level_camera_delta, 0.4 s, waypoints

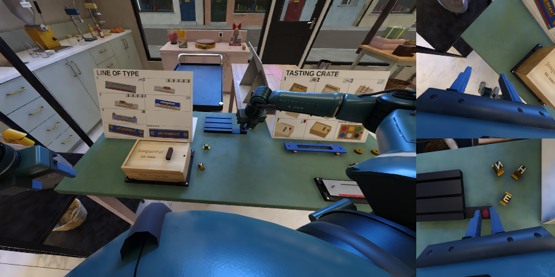R 175 437 505, -3 93 36, 100 0 8, 20. L -395 327 173, -15 95 27, 88 0 48, 62. Base. Head -19 46. Camera 476, 0 72 70, 100 0 0

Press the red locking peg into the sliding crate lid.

R500493500498500500480 L500500500 B500500500
